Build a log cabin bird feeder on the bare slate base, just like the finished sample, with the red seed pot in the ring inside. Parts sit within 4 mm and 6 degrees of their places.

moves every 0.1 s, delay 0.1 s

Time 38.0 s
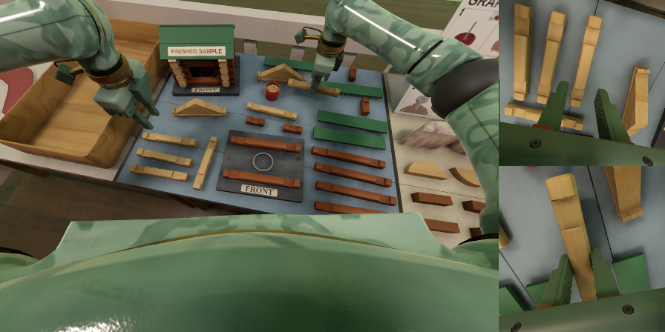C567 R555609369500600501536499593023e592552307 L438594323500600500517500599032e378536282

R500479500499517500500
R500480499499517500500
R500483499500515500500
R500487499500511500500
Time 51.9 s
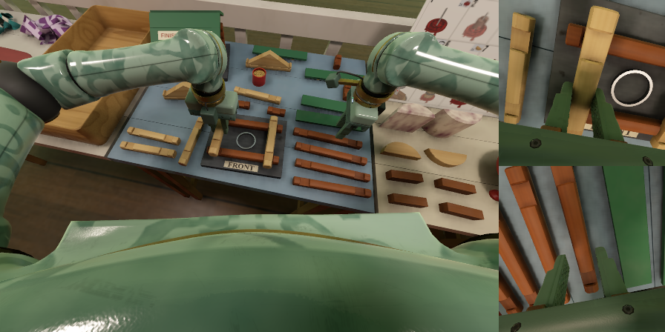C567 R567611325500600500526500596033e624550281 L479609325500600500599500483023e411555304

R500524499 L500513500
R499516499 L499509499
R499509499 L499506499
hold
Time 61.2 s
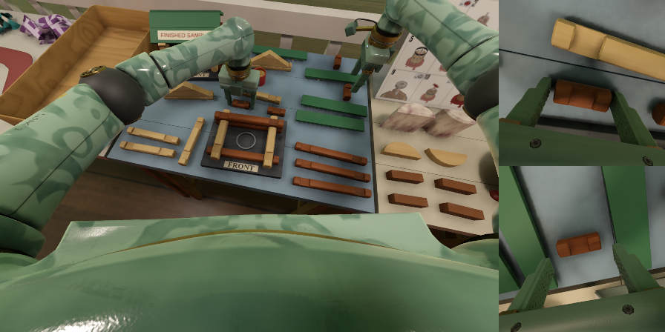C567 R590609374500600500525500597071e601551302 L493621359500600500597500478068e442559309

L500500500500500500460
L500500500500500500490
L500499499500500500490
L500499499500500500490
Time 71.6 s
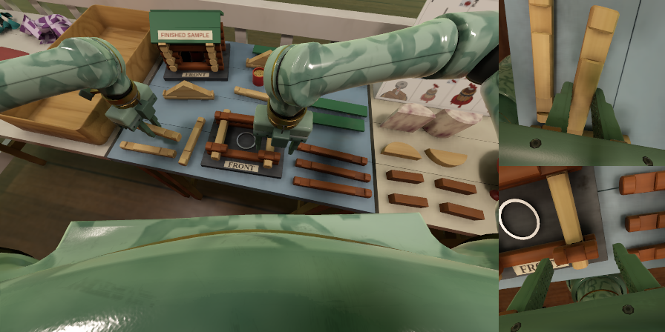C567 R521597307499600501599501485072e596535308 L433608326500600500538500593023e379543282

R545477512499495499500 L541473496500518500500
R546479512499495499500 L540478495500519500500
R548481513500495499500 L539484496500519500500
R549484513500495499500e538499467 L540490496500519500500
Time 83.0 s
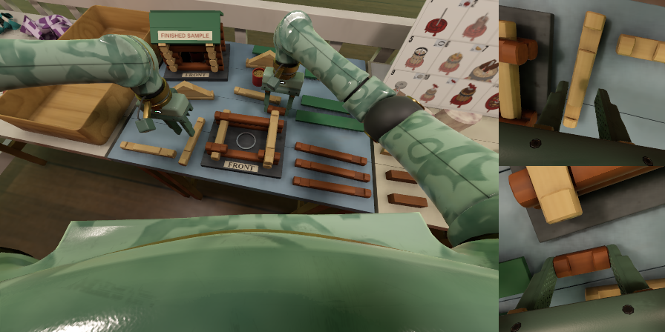C567 R524613350495598481403500526059e573570306 L454610324513599496404514524033e386536291

R498457486
R497457479499499500500
R495461473499498500500
R493473463
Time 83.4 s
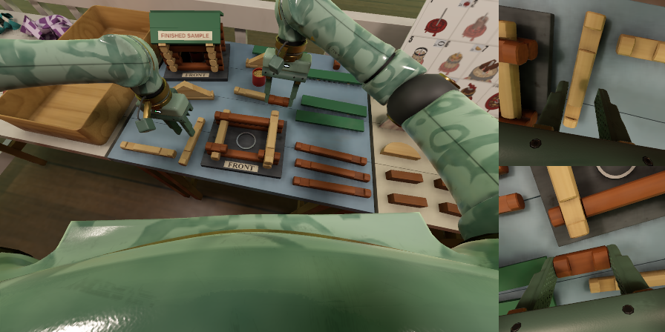C567 R522598342495598481403500524059e580560309 L454610324513599496404514524033e386536291

R491486455498498500500e514495498
R491495451498497500500
R491499451499497500500
R491503451499497500500
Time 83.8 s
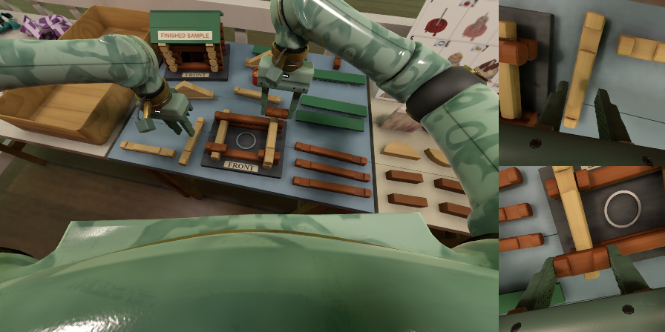C567 R518594323496598481402500520059e585559307 L454609323513599496404514524033e386536291

R491505452499497500500
R492507458e500510496
R494507468499498501500
R496505482
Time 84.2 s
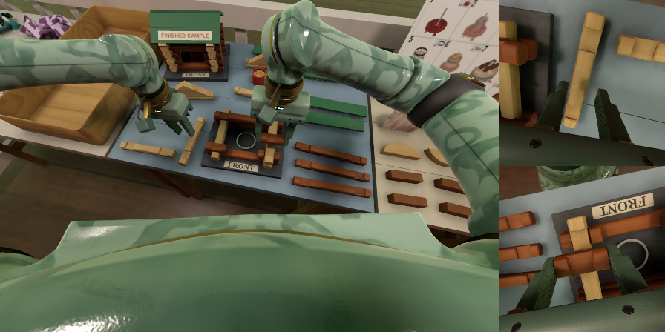C567 R515597307496598481401500517059e586562306 L454610324513599496404514524033e386536291

R499502493499500500500
hold
hold
R500505499500500499500 L503511499
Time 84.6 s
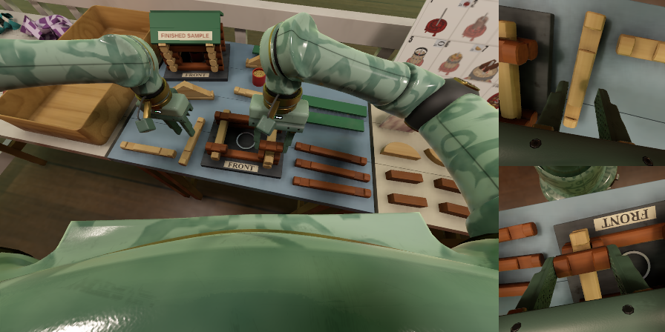C567 R515598305496598480401500517059e586563306 L454610324513599496404514524033e386536291

R500510499 L505522499500499500500
R500513499500501499500 L505526499
R500513499 L503521499
R500510499501500500500 L502514499
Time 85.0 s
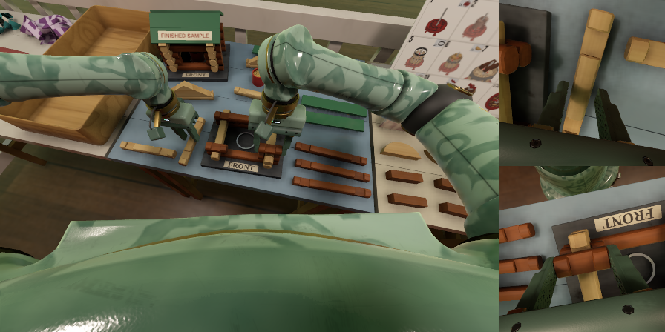C567 R515603305498598479402501518059e585566304 L456619323513599496404514524033e389541293

R500506500 L501508499
L501503500
hold
hold
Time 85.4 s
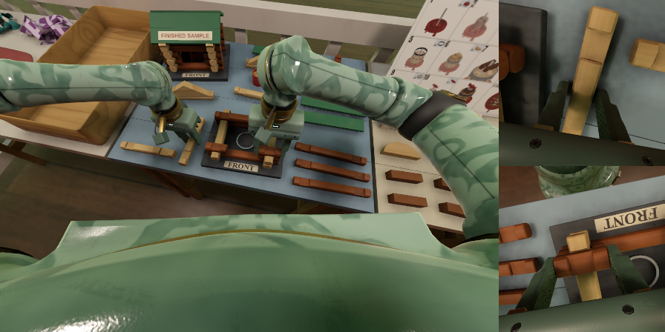C567 R515604305497598480402501517059e585567304 L456621323513599496404514524033e389543293

L500500499501500500467
hold
hold
hold
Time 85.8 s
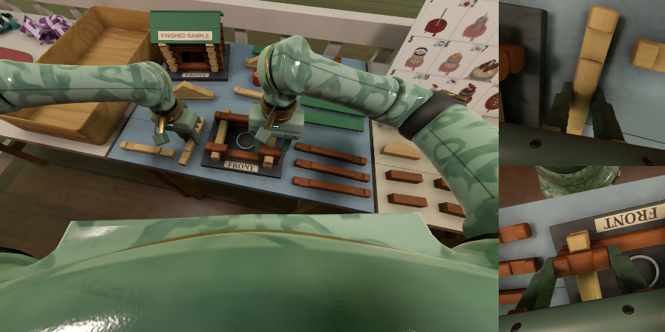C567 R515604305497598480402501517059e585567304 L456621323513599497404514524023e389543293

hold
hold
R500500499500500500513
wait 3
R501491500500501500500 L502492500
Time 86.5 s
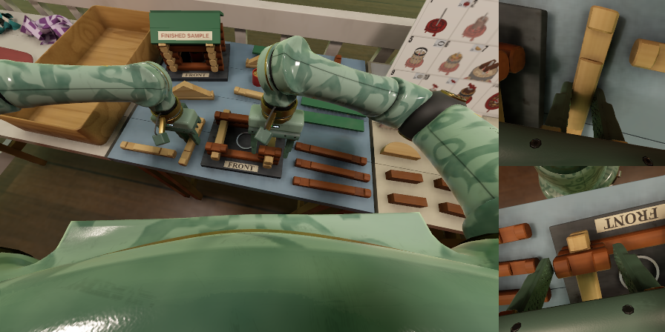C567 R515605305497598480402501517072e585567304 L456621323513599497404514524023e389543293

R502477502 L504479500
R507471502500506499500 L511466501500499500500
R514476502501513497500e513477504 L519459501499498500500
R520484502502517496461 L529461501499497500500
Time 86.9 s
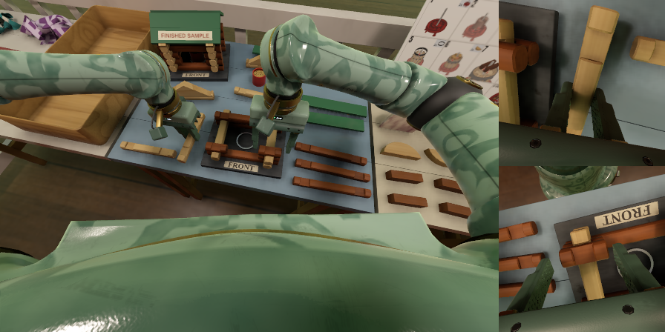C567 R518595306497598481404502527072e589558307 L461609324514599497404514522023e391536295

R522492502502518496500 L538471502499497500500
R522496501501519496500 L541483503500497500500
R521498502501519496500 L538496502500497500500
R521500502502519496500 L526502501
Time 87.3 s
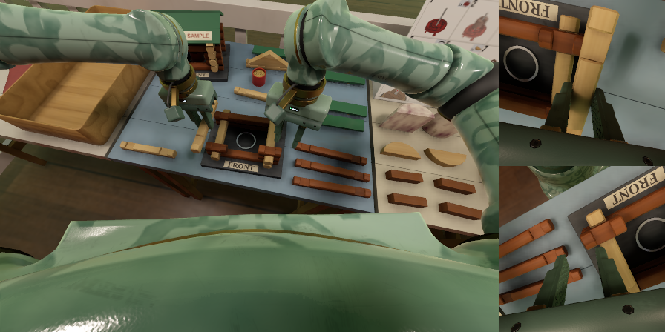C567 R527592307498599484415507552033e597553304 L477601325513599497403513518023e403531303

R521502501502519497500 L511502500500499499500
R520503501502519497500
R520504501502518497500
R521505501502519497500e517501487
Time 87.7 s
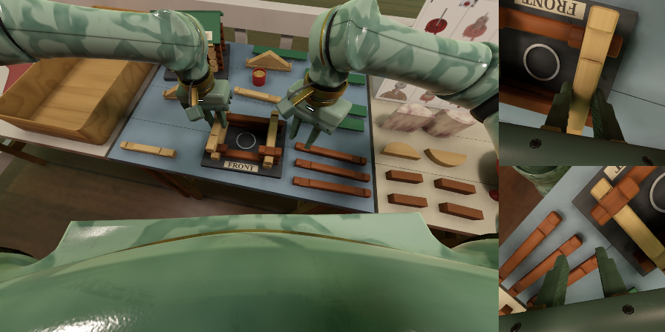C567 R534594307498599488431508572033e606550299 L480602325514599497402514517023e405531304

R522506501502519497500
R522507502502519497500
R521506502502519498500
R520507501502519498500
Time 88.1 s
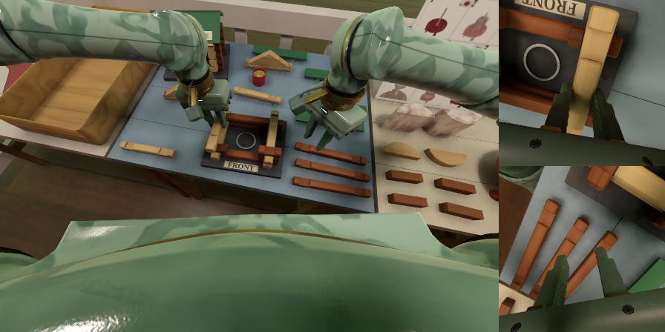C567 R543596308499600491454508588033e614551293 L479602325514599497402514517023e405531304

R521507501502519498500
R521508501502519498500
R521508502502519498500
R520508502502519498500
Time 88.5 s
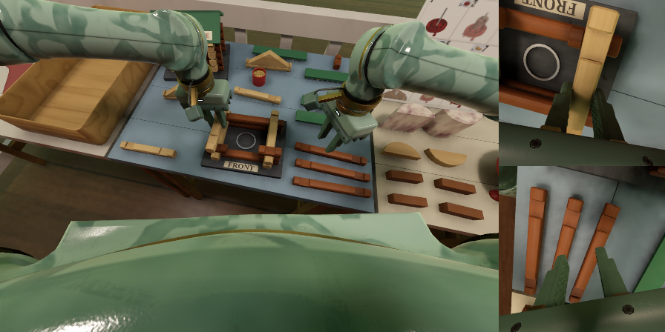C567 R552600309499600494481506598033e621550285 L479602325514599497403514517023e405531304

R520509501502519499500
R521510501503519499500
R521511501503519499500
R519510501502517499500
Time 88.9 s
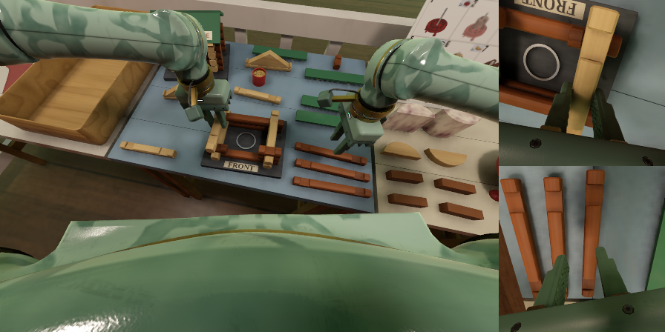C567 R562604310500600498513502599033e627550278 L479602325514599497403514517023e405531304

R516510501501514499500
R511507501501509500500
R504503500501504500500
hold
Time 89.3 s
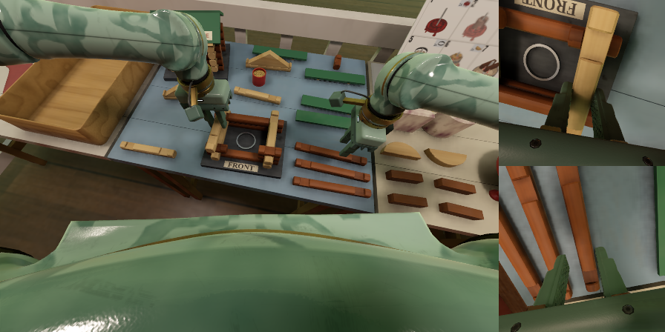C567 R567608310500600499527501596033e629550273 L479602325514599497402514517023e405531304

hold
hold
R500512500 L501505500501499501500
R500525500 L502510500501498502500
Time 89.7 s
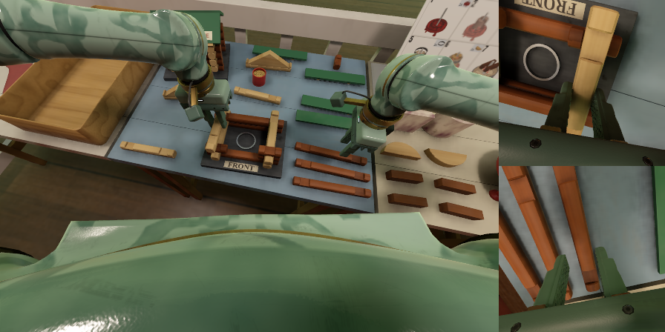C567 R567608311500600500527500596033e629550273 L479602325514599497402514517023e406531304

R500529500 L502513500
R500524500 L500512500
R500516500 L499509500
R500509499 L500505500501500500500
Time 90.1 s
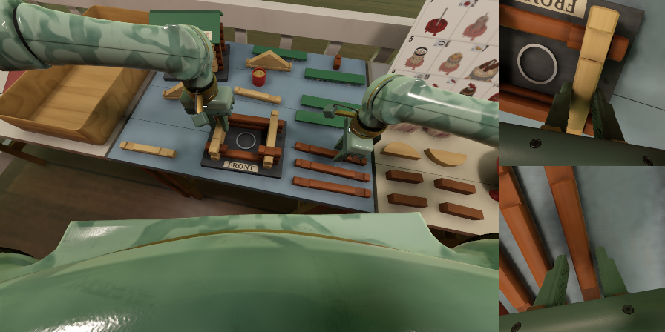C567 R567620311500600499527500596033e628555273 L480608325512599498402512515023e407534305

hold
L500501499
hold
R499499500500501500467
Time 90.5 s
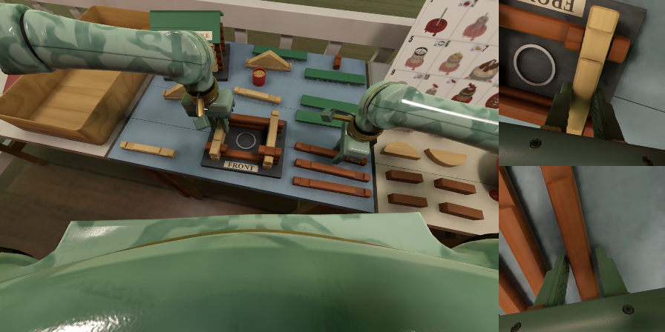C567 R567621311500600500527500596033e628556273 L480608325512599499402512515023e407534305

hold
R500500500
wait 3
R500500499
L500500500500500500513
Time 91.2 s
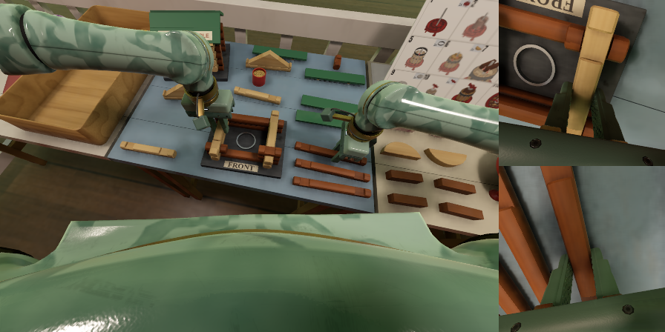C567 R567621311500600500528500596023e628556273 L480608325512599499402512515023e407534305

hold
hold
hold
R499498500 L500497499
R496486501 L498487499
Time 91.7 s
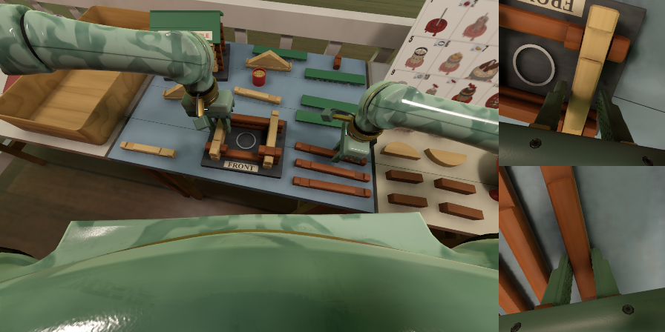C567 R567621311500600500528500596023e628556273 L480608325512599499402512515036e407534305

R492473503500499500500 L495474499
R484463506 L485466496500500502500
R477458509500499500500 L475464494500500503500
R471457511500498500500 L466467492500500504500
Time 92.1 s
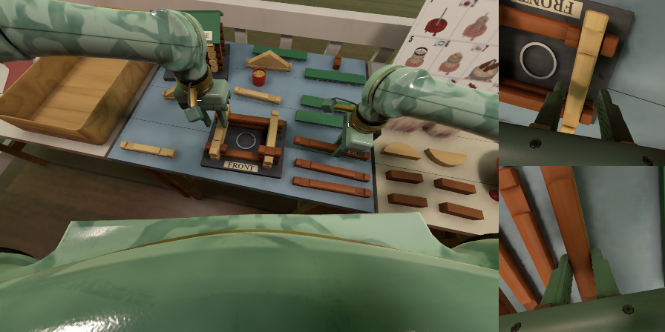C567 R562609313500600500527500596023e625551280 L476597324511599499402511516036e402526302

R467460512500498500500 L460472490500500505500
R462471515500498500500 L457476489500500505500
R456482517500498500500 L457478489500500505500
R452492518500497500500 L462484490500500505500
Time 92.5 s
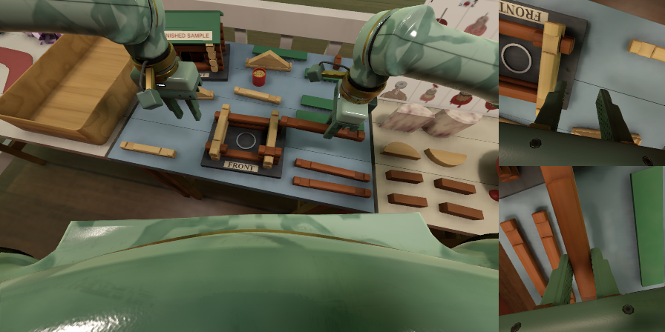C567 R547594318500600500524500597023e612546295 L459586320505600500401505516036e389518292

R451497518501497500500 L470489491499500505500
R451501518501498501500e455506527 L483494495
R451503519501498501500e454508523 L494498498
R451506519501497501500e453509519
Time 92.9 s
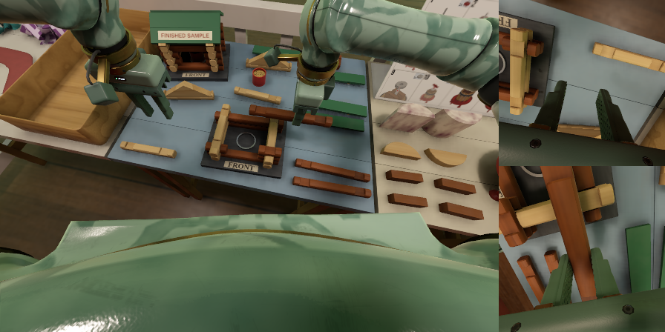C567 R527593326501600499520501598023e593546308 L449582318500600500401500516036e385517287

R452508518501497501500
R460510515501498501500
R470510511
R484507506501499501500
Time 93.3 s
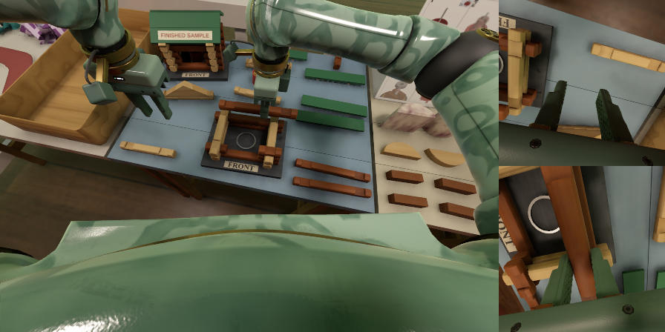C567 R509597333501600499517500599023e576549313 L449582318500600499401500516036e385517287

hold
hold
hold
hold
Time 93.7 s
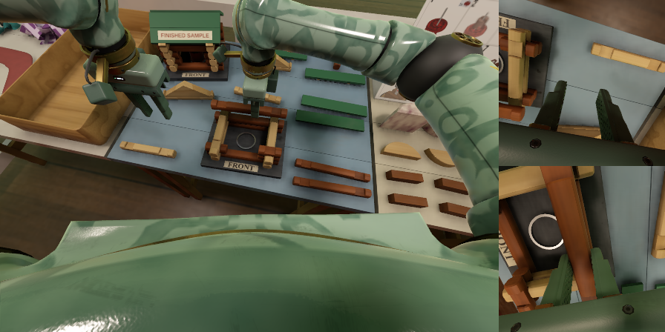C567 R506598334500600500516500599023e575550313 L449582318500600499401500516036e385517287

hold
L499500500
hold
hold
hold
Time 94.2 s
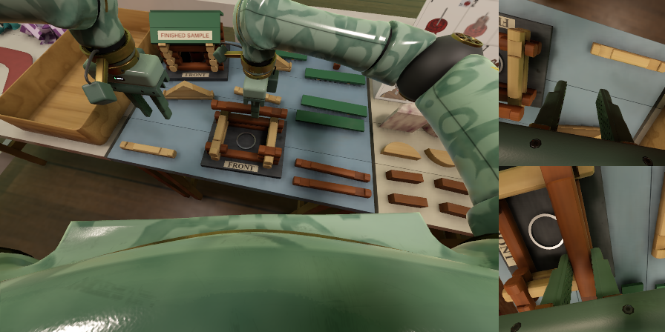C567 R506598334500600500516500599023e575550313 L449582318500600499401500515036e385517287

R500504501
R500510501500501499500
R500513501
R500512500
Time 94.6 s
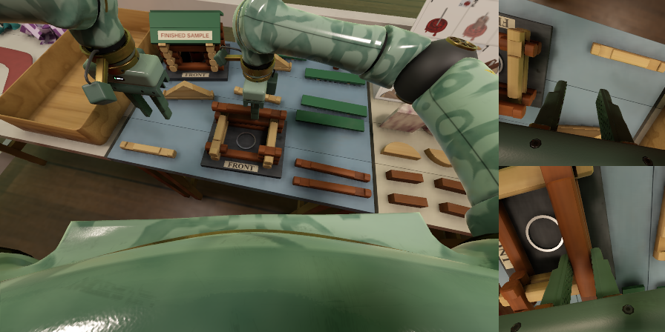C567 R506602335501600500517500599023e574552312 L449582318500600499401500515036e385517287

R500509499
R500506499 L500499499
hold
hold
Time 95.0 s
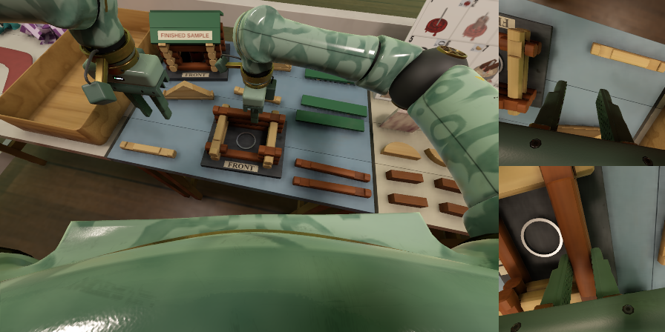C567 R506604335500600500517500599023e574554312 L449582318500600499401500516036e385517286

hold
R500500500500500500513
hold
hold
hold
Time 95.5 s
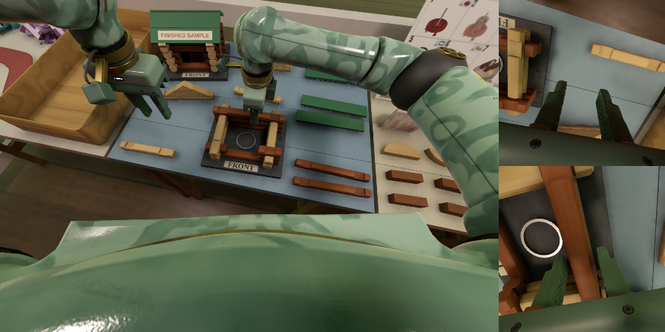C567 R506605335500600500517500598036e574554312 L449582318500600499401500515036e385517286

R500491499500501500500
R501478499500502500500
R501473500500507500500
R500479500500513500500
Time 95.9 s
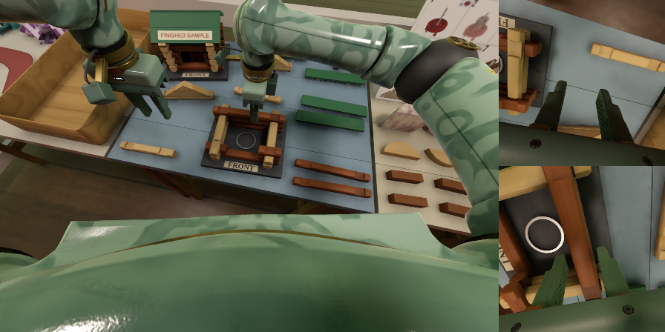C567 R506598335500600500522500598036e575549313 L449582318500600499401500515036e385517286

R500488500500517500500e499489502
R500493500500518500500e500493501
R500495499500519500500e500492501
R500495499500519500500e500491501
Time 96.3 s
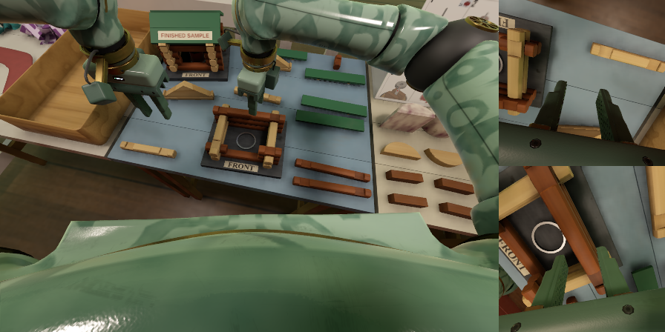C567 R506594335500600500546500589036e575544314 L449582318500600499401500515036e385517286

R500495500500517500500
R500496500500514500500
R500498499500509500500
R500499499500504500500
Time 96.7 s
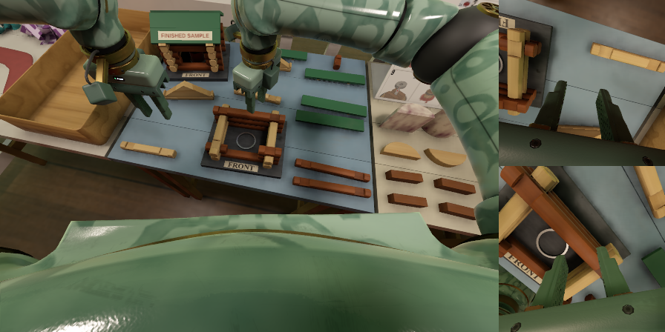C567 R506593335500600500564500577036e575542314 L449582318500600499401500515036e385517287

hold
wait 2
B500499503
B502498513
B504495527
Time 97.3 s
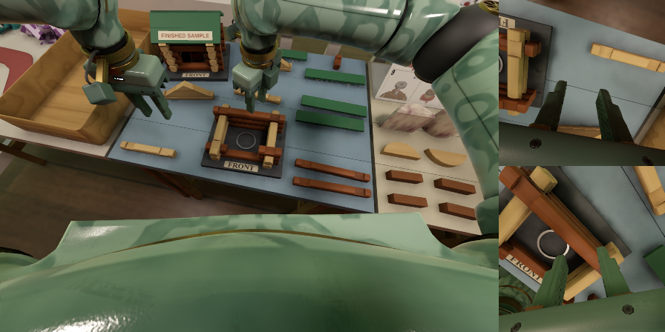C567 R506592335500600500564500577036e574541315 L449582318500600499401500516036e384517286

B505493541
B507491553
B508489563
B509487571
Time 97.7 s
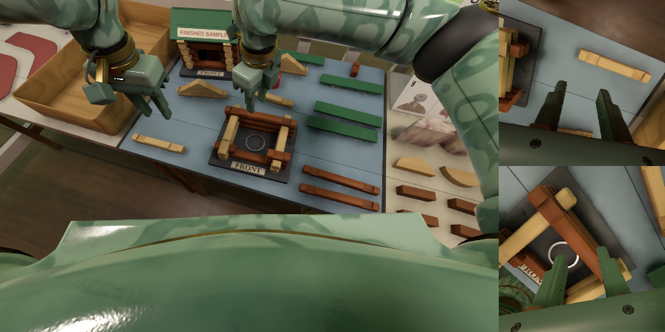C567 R506592335500600500564500577036e573542316 L449582318500600499401500515036e384517284

B510487574
B510487576
B510488573
B509488567
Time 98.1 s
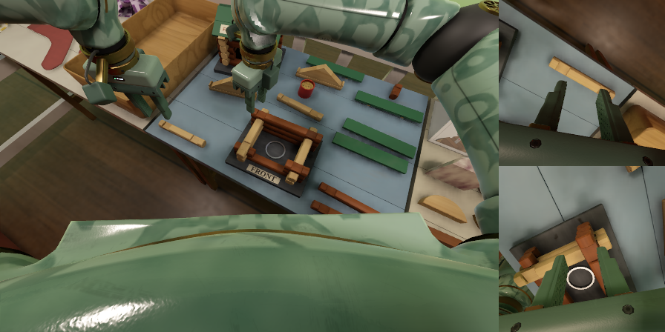C567 R506593335500600500564500577036e573541316 L449582318500600499401500515036e384517284

B508490558
B506492548
B504494534
B503496520
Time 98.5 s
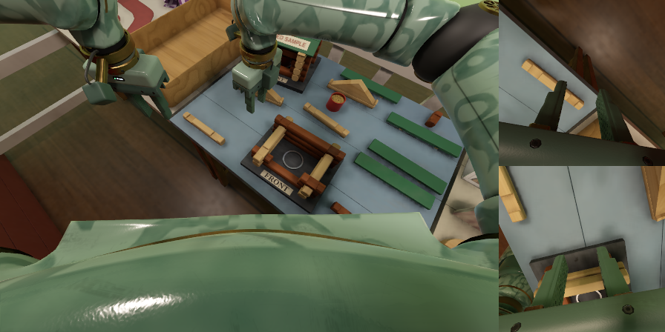C567 R506593335500600500564500577036e574541315 L449582318500600499401500516036e384517285

hold
hold
hold
hold
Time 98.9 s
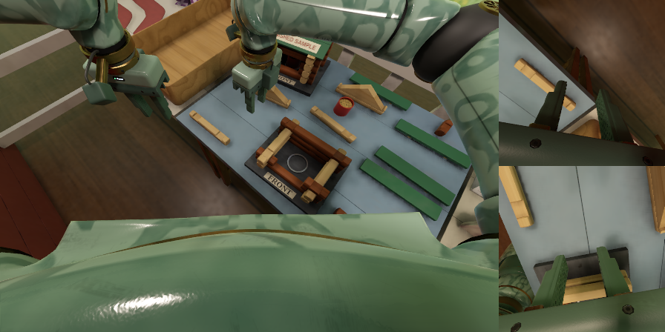C567 R506593335500600500564500577036e575541314 L449582318500600499401500516036e385517286

R515497499500500500535 L502501501500505500496
R531495500501501501500 L504502503500511500500
R545494500 L506503504500515500500
R553496499501501501500 L506505504500518500500
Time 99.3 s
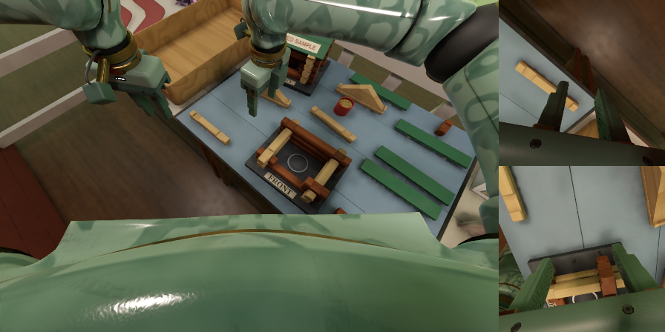C567 R514591335499600501565500576071e586541311 L450583319500600499403500526032e386518288

R556497499501502501500 L506506505500519500500
R555499499501502502500e549506474 L506506505500519500500
R556500499501502502500e547507470 L506506505501519500500
R557502499501501501500e543505468 L506507505501518500500
